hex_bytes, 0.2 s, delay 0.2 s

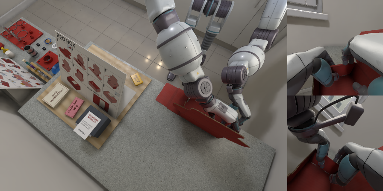R 356 686 127, 22 93 -31, 78 -36 -52, 50, tips 21 23 153, 30 93 154, 6 94 154. L 411 736 137, -34 79 -51, -83 0 55, 3, tips 22 -43 151, 25 -66 153, 5 -67 153. Base. Camera 1620, -2 93 37, 100 2 0

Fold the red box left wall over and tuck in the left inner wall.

7FD7E782E8008008009508008008008008008008008008008017F680480380B808FFF800800800800800800800800800800800800
